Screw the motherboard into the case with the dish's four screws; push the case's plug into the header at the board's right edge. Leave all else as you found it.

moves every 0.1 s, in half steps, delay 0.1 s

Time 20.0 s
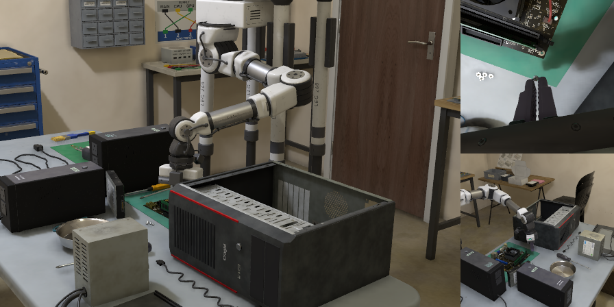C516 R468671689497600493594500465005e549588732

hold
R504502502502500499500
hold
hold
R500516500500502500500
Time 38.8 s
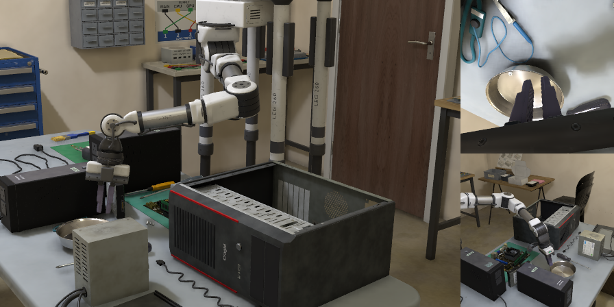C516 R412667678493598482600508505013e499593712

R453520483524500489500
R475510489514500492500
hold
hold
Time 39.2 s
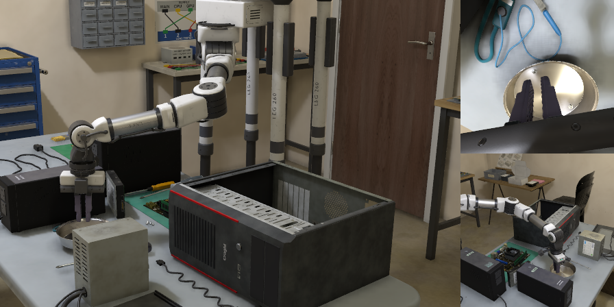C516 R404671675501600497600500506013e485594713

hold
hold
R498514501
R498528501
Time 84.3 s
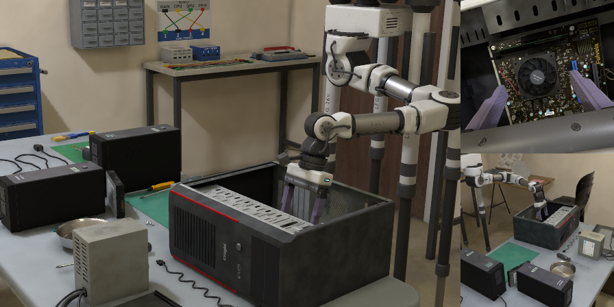C516 R541654637479597485438499579089e639591677

R467424542494500506500e496476493
R460414551494500506500e491474489
R446412559493500508500
R437420562493500508500
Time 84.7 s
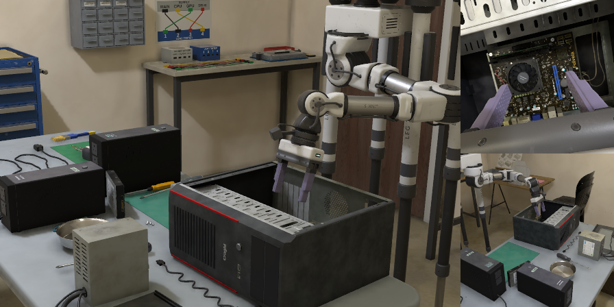C516 R533636647475595480438500579064e637586675

R427432565492500509500
R417444569492500509500
R411458570493500511500
R406472568494500510500
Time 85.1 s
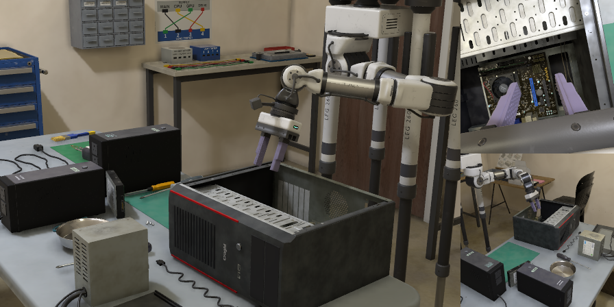C516 R520625659470592475438500578051e630581670

R401484569493500508500
R399492570493500508500e390496466
R401498573492500509500e387506473
R407500575493498511500e383506482
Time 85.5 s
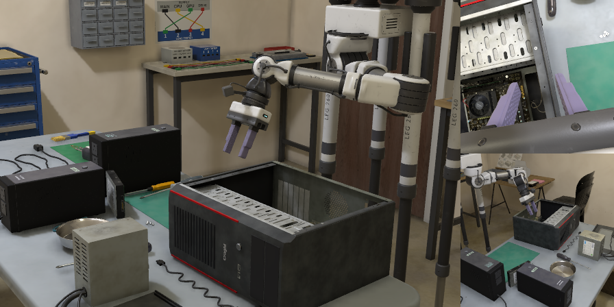C516 R498622674463588470438500578051e605579661

R412500583493498511500
R417498587492500509500
R426498596492500509500
R432500599492500509500
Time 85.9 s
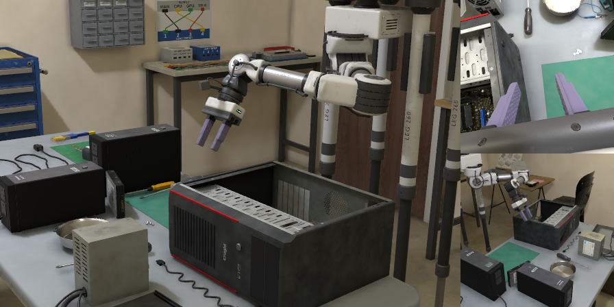C516 R481622692458584465437501578051e580578660

R443500605493500511500
R449500608493500511500
R457502610493500511500
R463508612492500509500
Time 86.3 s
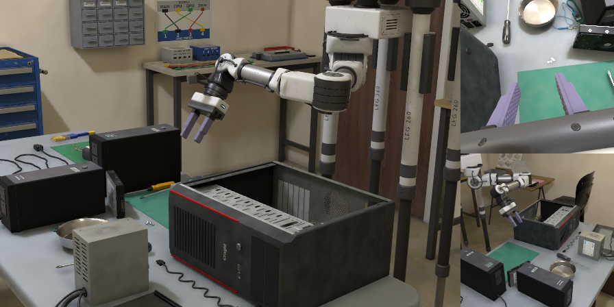C516 R471622713452579461437500577051e557578666

R471520614492500509500e381490557
R478532614490498510500e383458565
R490542610491498512500e386436582
R496552606491500512500e392432593
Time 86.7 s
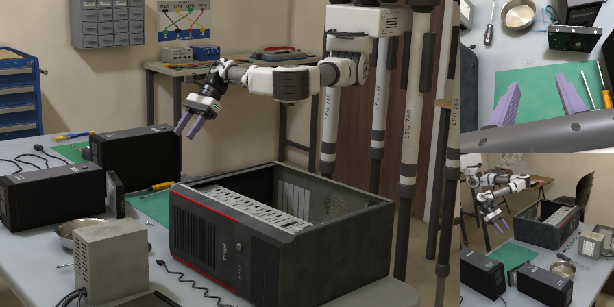C516 R467626733448573456436501577051e539575675

R507562600493500511500e399460602
R513568594493500511500e406474610
R519574588493498511500e412488620
R521576585492498509500e422518617
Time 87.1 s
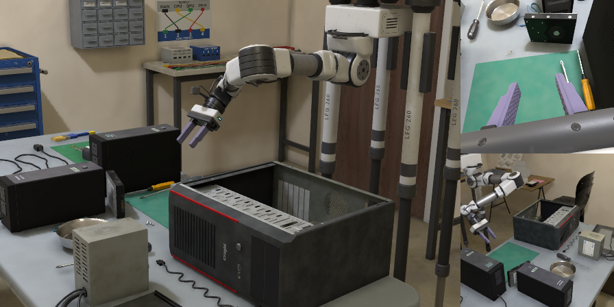C516 R468639752442565452436500577051e518565695

R523578584493498508500e435556611
R523580584493500508500
R523578584492500509500
R523572579492500509500e466554617
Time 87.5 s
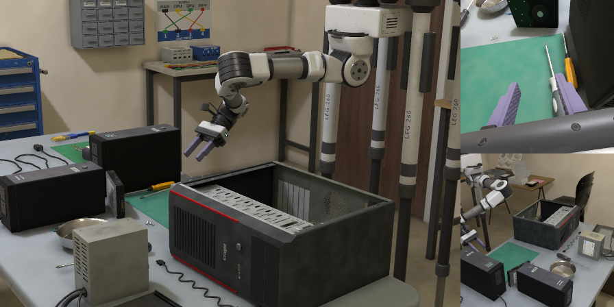C516 R473655769438558448436500577051e504574717

R519558565495500507500e477534601
R513542546497500506500
R507524524
hold
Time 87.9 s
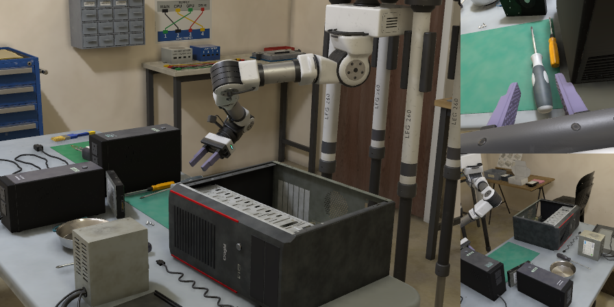C516 R477666781435553445435500576051e499584738

hold
hold
hold
R492516493
R485530486500498500500
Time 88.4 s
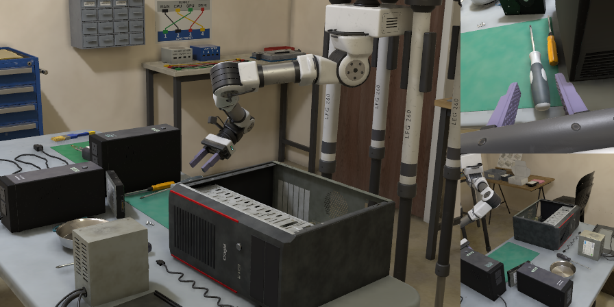C516 R476666781435553445436500576051e499585738

R481540479
R480540481
R485536486
R489530488
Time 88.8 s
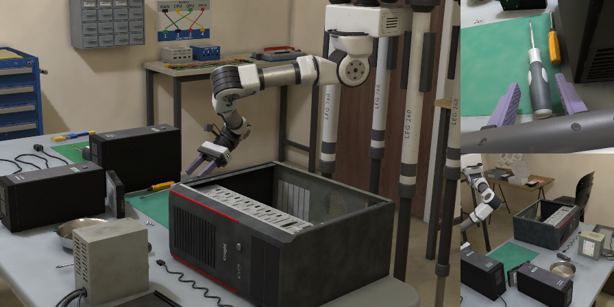C516 R473673778436553445435500576051e500587737

R491524492
R493520495
R496512498
R499504498500498500500
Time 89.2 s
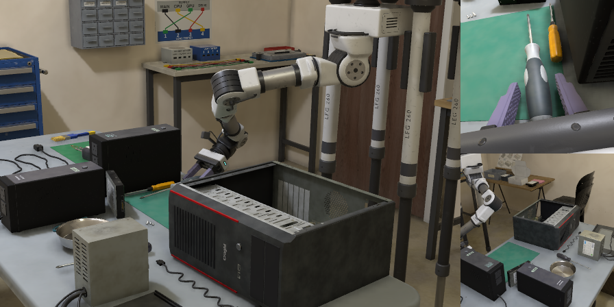C516 R471678776435553445435500576051e500590737

hold
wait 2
R500500500500500500460
R500500500500500500460
R500500500500500500460
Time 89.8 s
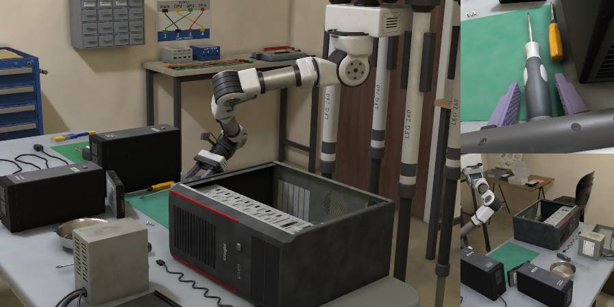C516 R471678776436553444434500575051e500591737

hold
R500500500500500500460
R500500500500500500469
hold
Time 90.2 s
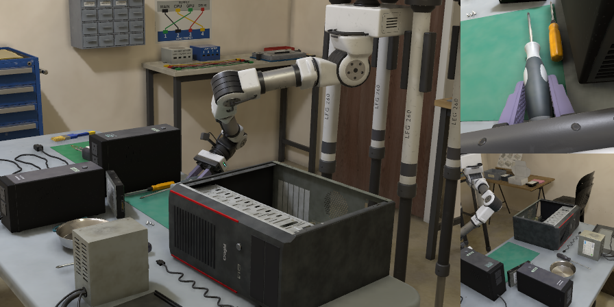C516 R471678776436553444434500575031e500591737

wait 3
R503476498502500496500
R509450495507502492500
R522426485517502481500e507430432
R534416476527500471500
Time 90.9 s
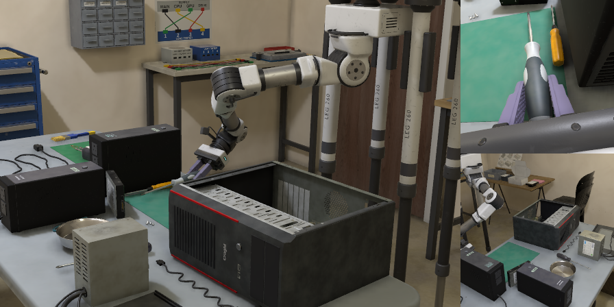C516 R472672775438557447435500576031e500587734

R537412465534500462500
R533412458536500458500
R528416452536500458500
R523420448536500458500
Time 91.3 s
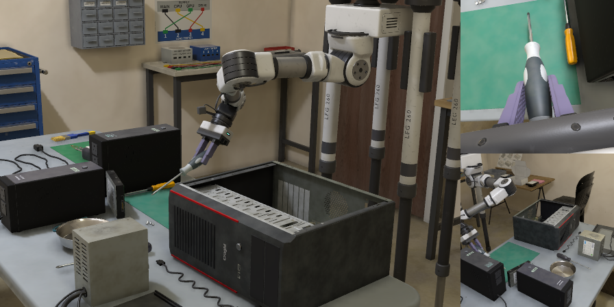C516 R479655768456582462435500576031e507571711

R515426443536500458500
R509430439538500457500
R503436434538500457500
R498442429538500457500
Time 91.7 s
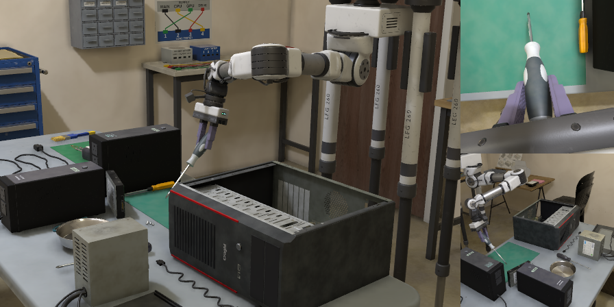C516 R482639755486598488434500576031e530563682

R496450426536500458500
R493456423536500458500
R489466421537500460500
R486474420539502459500
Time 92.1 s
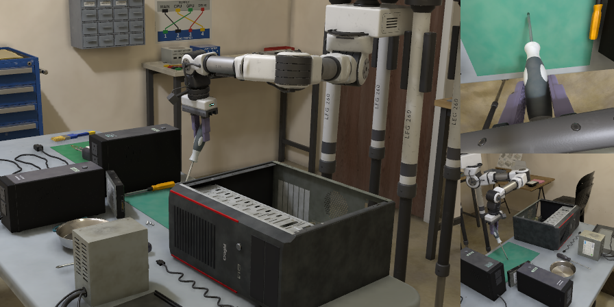C516 R480630740515598513434500575031e541568673

R485484418536502458500
R484494419534502459500
R485506430530500464500
R489516444525500472500e477516513
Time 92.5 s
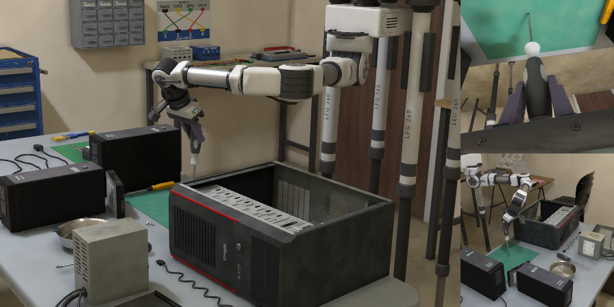C516 R477629724541584536434500575031e540576674

R493522467514500485500e481504511
R495520484e490500506
R499514498499500498500
R500504500
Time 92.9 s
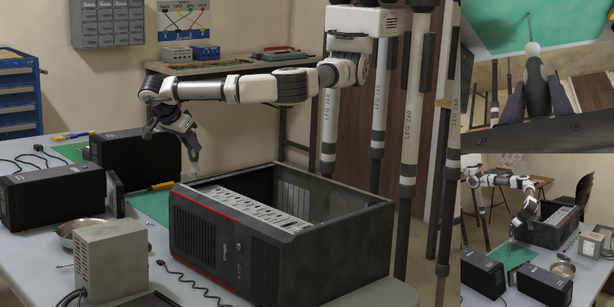C516 R477633720547578541434499575031e538577675

hold
R502504499500500500500
hold
R501502502500500500509
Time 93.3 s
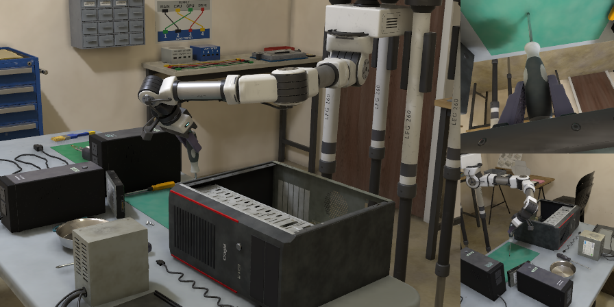C516 R477633720547578541434499575031e538577675

R501502502
hold
hold
hold
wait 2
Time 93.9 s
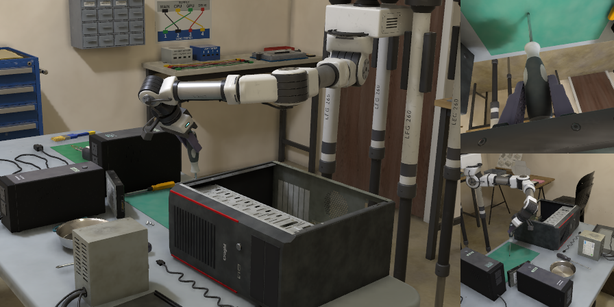C516 R477633720547578541434499575032e538577675

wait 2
R500504500490500510500
R497506499480500521500
R499506498474500527500
R498506497477500527500
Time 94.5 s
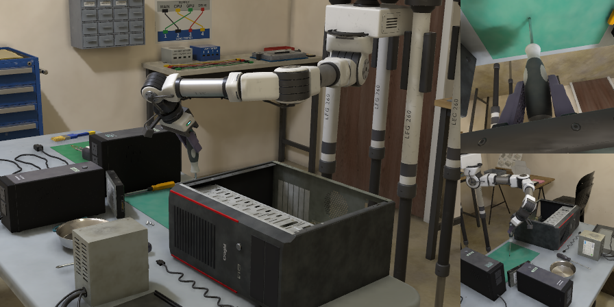C516 R476633720539585534435500576032e541573673

R496506498477500527500
R496504498477500527500
R499504498476500526500
R499504498479500524500
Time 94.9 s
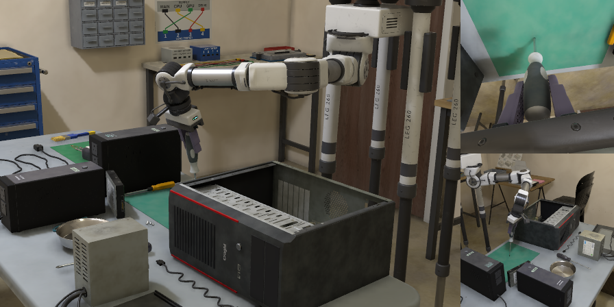C516 R476634719524595521435500576032e545568671

R499502498486500515500
hold
hold
R500502500500500500490
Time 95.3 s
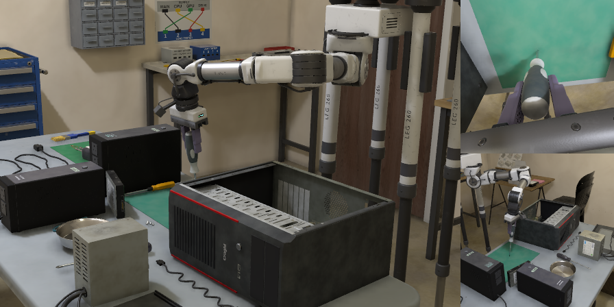C516 R476634719513598511435500576032e548564670

hold
hold
hold
hold
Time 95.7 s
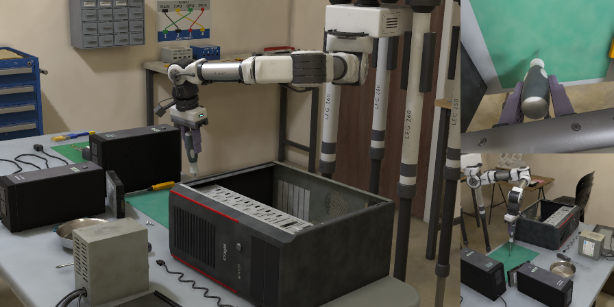C516 R476634719513598512435500576031e548564670

hold
R506482506496500505500
R514462513493500508500
R518450515492500509500
R516458512492500507500
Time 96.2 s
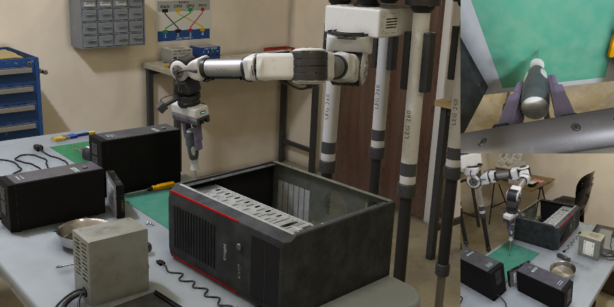C516 R477629720509599509435499576031e551560670

R508474507
R502490503498500501500
hold
hold
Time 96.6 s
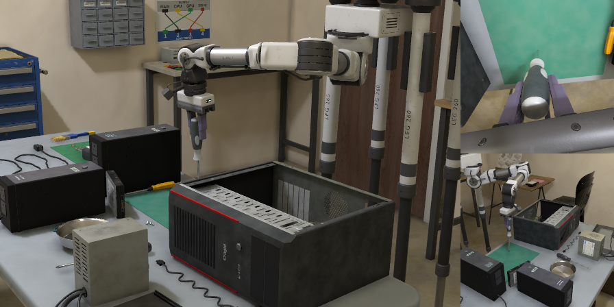C516 R479625722507600506435500576031e551557670

hold
R513476490500490500500
R526448478498478501500
R541420467497466499500
R548408463496460498500
